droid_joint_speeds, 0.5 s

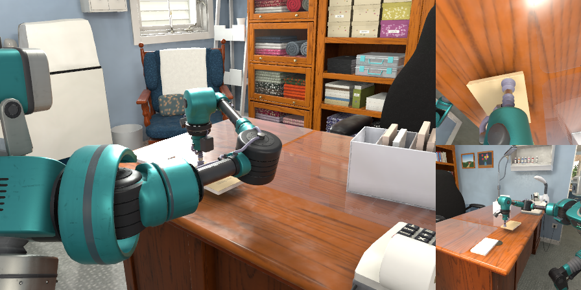R joints 126 56 -73 81 -94 104 -21, 520 -289 36, 0 0 -100, 71 -71 0, 0. Torso joints 207. Camera -430 -375 427, 94 4 -33, 3 -100 -4

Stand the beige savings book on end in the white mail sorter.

[0.08, -0.03, 0.02, -0.06, -0.01, 0.09, 0.01, 1.00, 0.000]
